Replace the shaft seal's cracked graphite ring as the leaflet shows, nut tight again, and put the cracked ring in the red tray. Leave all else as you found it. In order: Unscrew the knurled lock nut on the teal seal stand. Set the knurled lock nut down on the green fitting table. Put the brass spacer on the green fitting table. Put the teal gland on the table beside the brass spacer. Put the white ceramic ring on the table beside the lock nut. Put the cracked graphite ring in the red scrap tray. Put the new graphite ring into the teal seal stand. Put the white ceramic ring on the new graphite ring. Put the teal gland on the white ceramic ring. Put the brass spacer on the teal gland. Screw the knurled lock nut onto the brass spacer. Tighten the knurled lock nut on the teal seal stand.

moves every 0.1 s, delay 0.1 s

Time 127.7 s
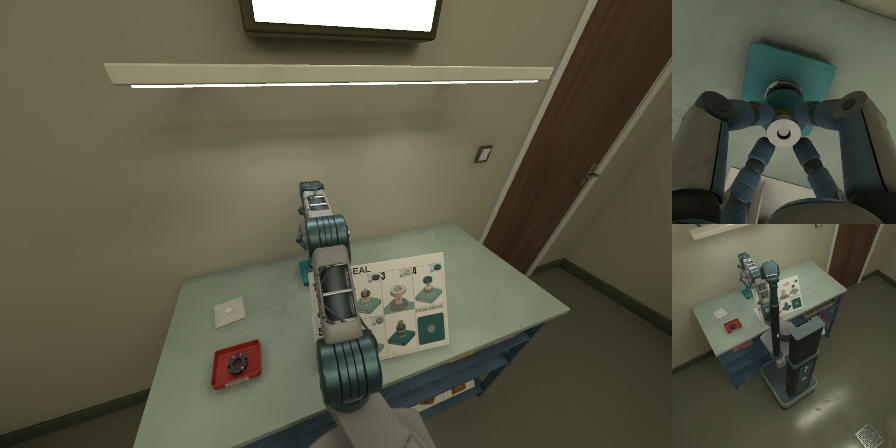C534 R480649427500600500599500490038t500472656i528500656m500528657r472500657e496579357

R500500500500446500500e501500501
R500500500500446500500i501500501
R500500500500447500500
R500499500500447500500
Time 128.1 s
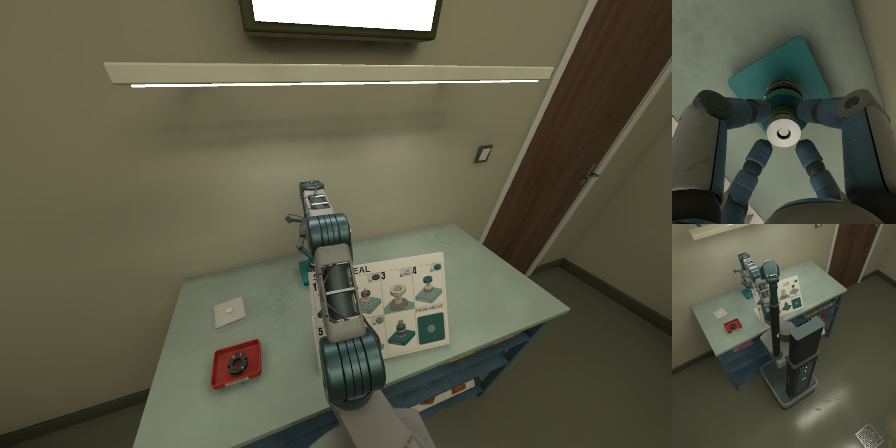C534 R480649427500600500577500563043t500470658i531500657m500531657r469500657e497578357

R500500500499446500500t500499500
R499500500499446500500
R500500500500447500500
R501500500500447500500
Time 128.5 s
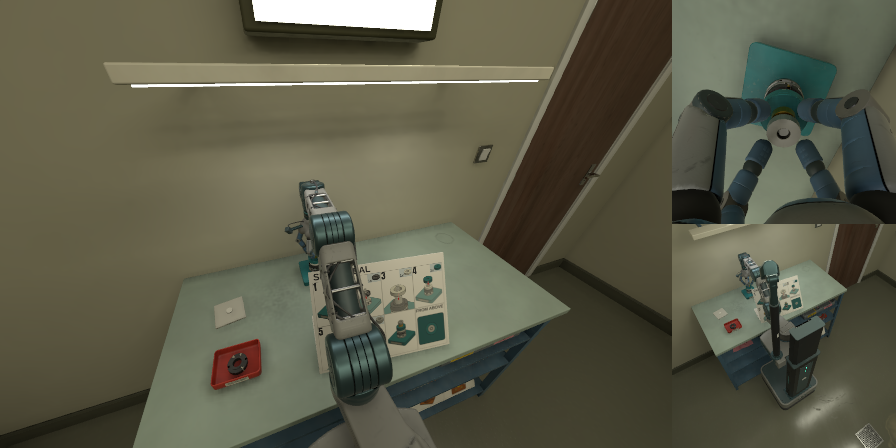C534 R480649427500600500510500600044t500469658i531500658m500531657r469500657e499577358

R500500500500446500500
R500500500500446500500
R500500499500447500500
R500499499500447500500
